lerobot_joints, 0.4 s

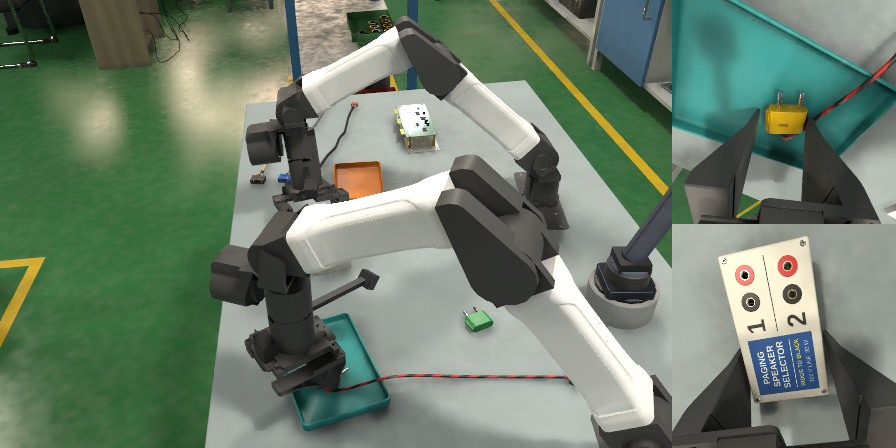R joints 6 47 69 70 71 75, 477 -160 18, -11 32 -94, 94 35 1, 75. L joints 17 38 76 64 90 52, 444 148 21, 3 -1 -100, -58 81 -2, 47. Camera 351 730 701, 9 -80 -59, -100 -6 -6
{"right_j1.pos": 5.9, "right_j2.pos": 46.6, "right_j3.pos": 68.5, "right_j4.pos": 69.7, "right_j5.pos": 70.6, "right_j6.pos": 74.6, "right_grip.pos": 100, "left_j1.pos": 16.7, "left_j2.pos": 38.5, "left_j3.pos": 75.8, "left_j4.pos": 64.3, "left_j5.pos": 90.1, "left_j6.pos": 52.5, "left_grip.pos": 63}

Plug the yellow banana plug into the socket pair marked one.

{"right_j1.pos": 5.9, "right_j2.pos": 46.6, "right_j3.pos": 68.6, "right_j4.pos": 69.5, "right_j5.pos": 70.5, "right_j6.pos": 74.6, "right_grip.pos": 73, "left_j1.pos": 16.7, "left_j2.pos": 38.6, "left_j3.pos": 75.8, "left_j4.pos": 64.3, "left_j5.pos": 90.1, "left_j6.pos": 52.5, "left_grip.pos": 36}
